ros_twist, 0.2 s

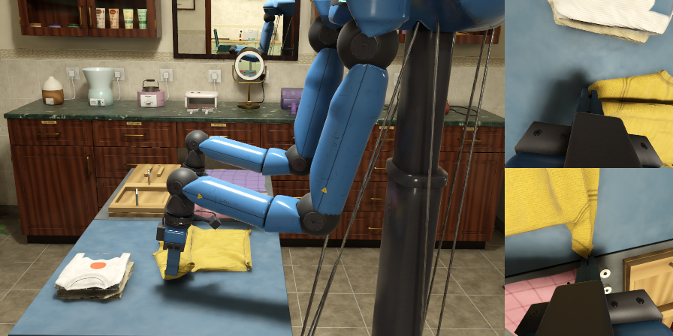R 480 -300 39, 14 0 -99, 99 0 14, 2. L 481 84 39, 14 0 -99, 0 -100 0, 4. Base. Camera 321 1188 644, -3 -95 -30, -100 2 2

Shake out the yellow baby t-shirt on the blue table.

right_twist: {linear: {x: 0.000, y: -0.005, z: -0.002}, angular: {x: 0.01, y: 0.01, z: 0.00}}
right_gripper: {position: 0.020}
left_twist: {linear: {x: -0.002, y: 0.007, z: 0.000}, angular: {x: -0.02, y: -0.04, z: 0.00}}
left_gripper: {position: 0.023}
cmd_vel: {linear: {x: 0.000, y: 0.000}, angular: {z: 0.00}}
